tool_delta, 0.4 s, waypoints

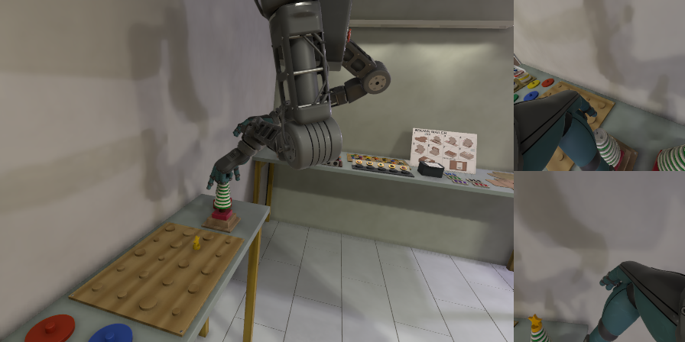R -29 214 1154, -44 79 -42, -86 -24 45, 96, tips 15 -12 123, 21 106 124, 4 106 125, -13 107 122. L -94 328 887, -11 94 33, 79 -11 60, 71, tips 16 12 123, 15 -104 124, 7 -44 75, -10 -40 66. Base. Camera 479, 2 30 95, 100 -7 0

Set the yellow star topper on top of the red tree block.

R500500500 L483491483499500503477t500483501i500512501m500500500r500500500 B500500500
